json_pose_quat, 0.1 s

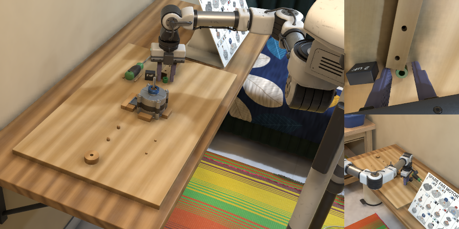R 745 -89 37, 0 -1 -100, -75 -66 0, 32. Base. Camera -33 1008 898, 44 -66 -60, -79 -61 9
{"arm": {"position": [0.745, -0.089, 0.037], "rotation": [0.003, 0.911, -0.411, 0.002], "gripper": 0.032}, "base": [0.000, 0.000, 0.000]}

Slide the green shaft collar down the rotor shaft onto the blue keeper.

{"arm": {"gripper": 0.000}}
